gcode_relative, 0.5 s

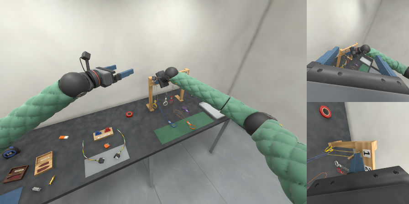R 979 103 326, 57 50 -65, 49 43 76, 0. L 664 229 567, 86 -51 -7, -50 -86 11, 110. Camera 150 16 808, 77 10 -63, 13 -99 0

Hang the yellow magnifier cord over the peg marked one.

T1 G91 G1 X-0.5 Y0.0 Z0.2 A0.0 B0.0 C0.0 S15.1
